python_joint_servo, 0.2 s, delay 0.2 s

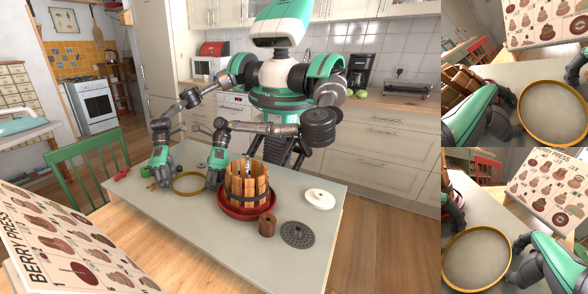R joints 65 37 -68 78 78 -50 5, 589 -93 127, -13 21 -97, 85 53 0, 40, tips 14 19 124, 23 75 125, 6 74 125, -10 40 66, -21 39 59. L joints 77 22 -95 101 35 -97 135, 496 21 126, 19 -17 -97, -67 -75 0, 39, tips 14 -19 124, 24 -74 125, 6 -73 124, -10 -40 66, -21 -39 60. Torso joints 280. Base. Camera 902 507 595, -62 -64 -45, -71 71 -3
right.servo_j([1.130, 0.650, -1.179, 1.365, 1.354, -0.871, 0.094])
right.gripper.move(0.040)
right.move_thumb(0.014, 0.019, 0.124)
right.move_index(0.023, 0.075, 0.125)
right.move_middle(0.006, 0.074, 0.125)
right.move_ring(-0.010, 0.040, 0.066)
right.move_little(-0.021, 0.039, 0.059)
left.servo_j([1.351, 0.380, -1.656, 1.769, 0.606, -1.694, 2.355])
left.gripper.move(0.039)
left.move_thumb(0.014, -0.019, 0.124)
left.move_index(0.024, -0.074, 0.125)
left.move_middle(0.006, -0.073, 0.124)
left.move_ring(-0.010, -0.040, 0.066)
left.move_little(-0.021, -0.039, 0.060)
torso.move(0.280)
base.move(0.000, 0.000, 0.000)

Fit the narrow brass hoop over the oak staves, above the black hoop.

right.servo_j([1.143, 0.658, -1.173, 1.390, 1.354, -0.893, 0.112])
right.move_thumb(0.016, 0.019, 0.124)
right.move_index(0.024, 0.074, 0.125)
right.move_middle(0.007, 0.075, 0.125)
left.servo_j([1.361, 0.385, -1.638, 1.781, 0.620, -1.700, 2.344])
left.gripper.move(0.041)
left.move_thumb(0.017, -0.019, 0.125)
left.move_index(0.024, -0.075, 0.125)
left.move_middle(0.007, -0.077, 0.127)
